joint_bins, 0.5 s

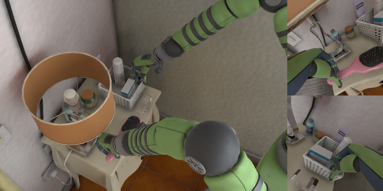R joints 8 40 4 103 -105 8 88, 705 -243 89, 0 10 -99, 100 5 1, 5, tips 15 29 146, 23 49 144, 6 49 143. L joints -34 50 -26 109 58 -11 -46, 658 82 69, -1 2 -100, -100 3 1, 24, tips 15 -22 147, 22 -61 144, 6 -61 144. Torso joints 362. Camera 344 423 1161, 25 -47 -84, -89 -46 -1

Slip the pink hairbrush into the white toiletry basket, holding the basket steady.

128 128 128 128 128 128 128 0 127 128 128 128 128 128 127 129 129 106 119 142 148 101 80 114 19 128 128 128 128 128 128 128 128 128 128
